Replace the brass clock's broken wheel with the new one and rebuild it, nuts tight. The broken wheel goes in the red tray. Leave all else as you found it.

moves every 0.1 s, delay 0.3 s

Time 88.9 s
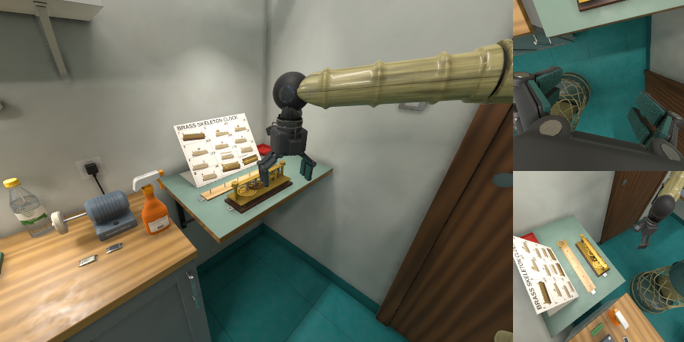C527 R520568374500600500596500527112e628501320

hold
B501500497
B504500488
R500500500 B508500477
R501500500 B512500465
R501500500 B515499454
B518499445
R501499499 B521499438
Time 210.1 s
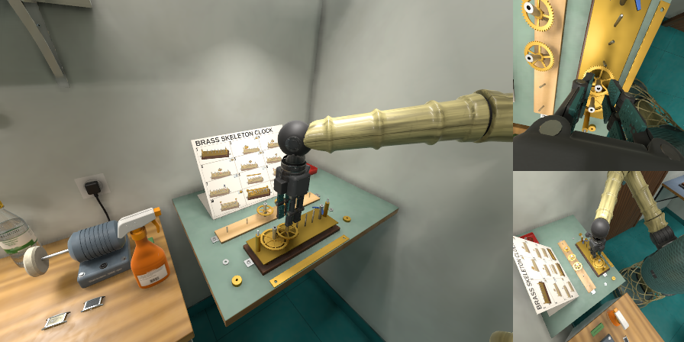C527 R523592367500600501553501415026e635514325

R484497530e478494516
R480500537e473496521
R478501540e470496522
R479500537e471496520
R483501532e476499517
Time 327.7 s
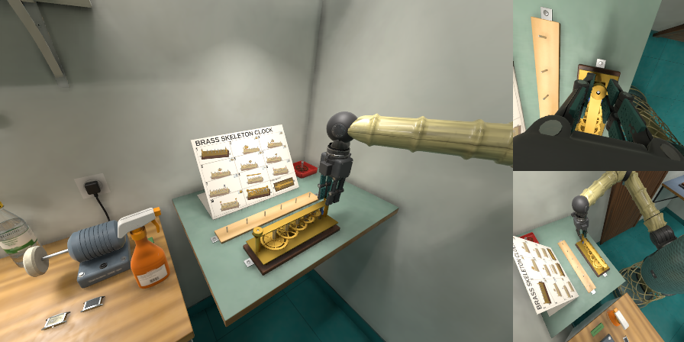C527 R560592390500600501541501409023e654532315

R499499500500518500500
R499499500500517500500
R499499500500513500500e500499500
R500499500500509500500
R499500500500498500500
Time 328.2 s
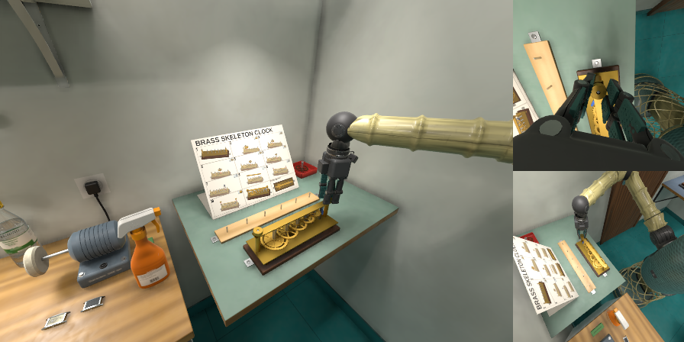C527 R560592390500600501510501400023e654530314

hold
hold
hold
hold
R500500500500499500510
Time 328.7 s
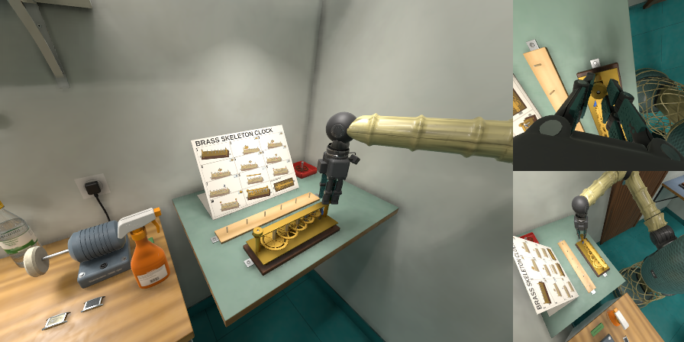C527 R560592390500600500502500400023e653530315

hold
hold
hold
R499497499
R499490499
R499480500500500500540
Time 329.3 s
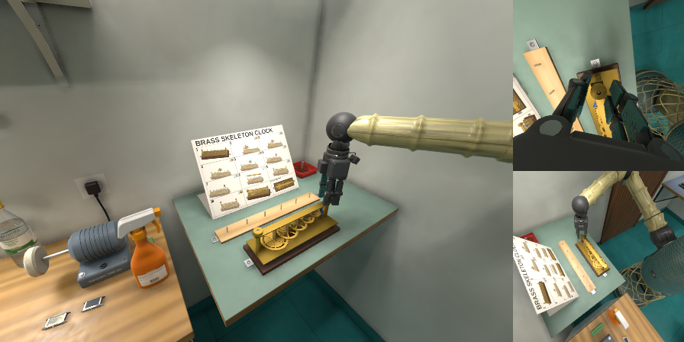C527 R560593390500600500502500400033e653530314

R499468500500500500540
R500462499500500500540
R500464497500500500530e497489495
R501469496e499493495
R504473494e500495494
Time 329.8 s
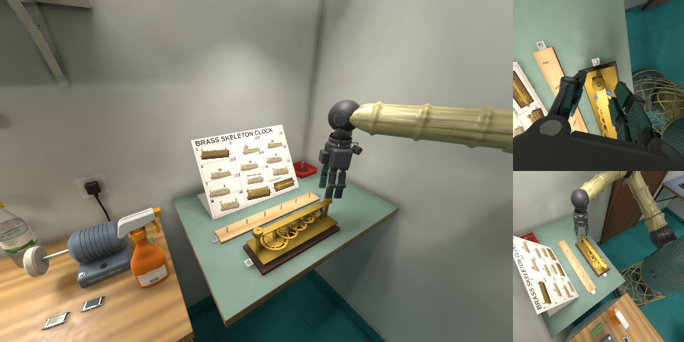C527 R560585390500600500502500400050e653527313

R506474491e502496492
R506475488e505498490
R508477486e506500489
R509480484e508503489
R509483485e508504490
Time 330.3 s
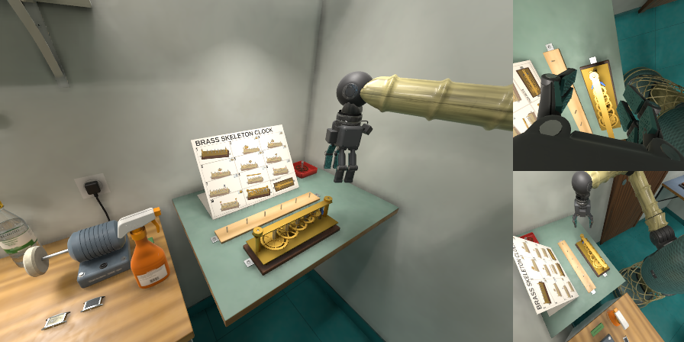C527 R562566387499600500502501400079e653522309

R506489489e505503493
R503495494
hold
hold
hold
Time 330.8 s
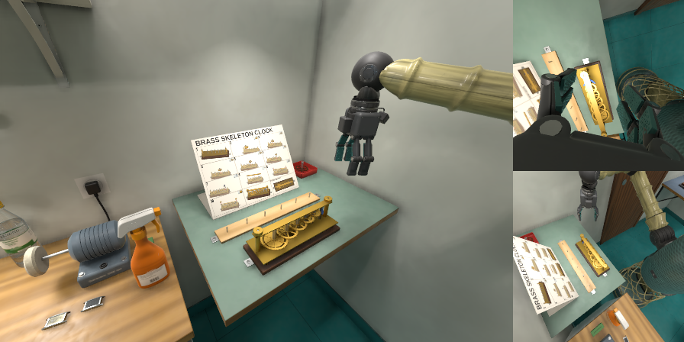C527 R566557380499600501502501400079e657524304

R499499499
hold
hold
hold
hold
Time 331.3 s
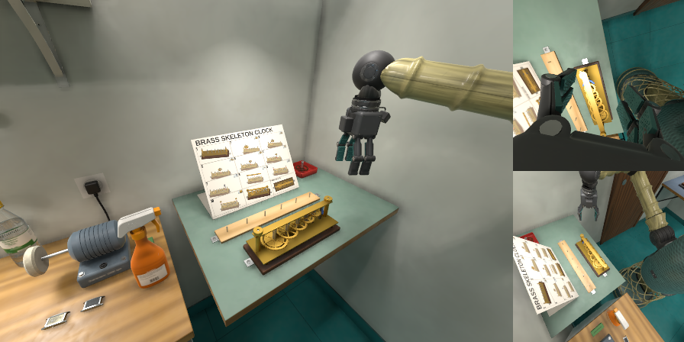C527 R567557380500600500502500400079e657524303

hold
hold
hold
hold
hold
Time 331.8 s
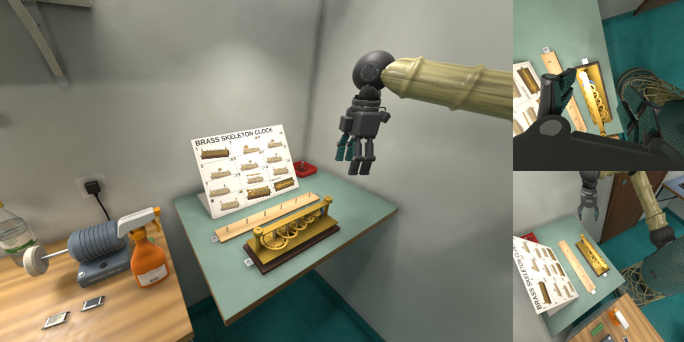C527 R567557380500600500502500400079e657524303

done
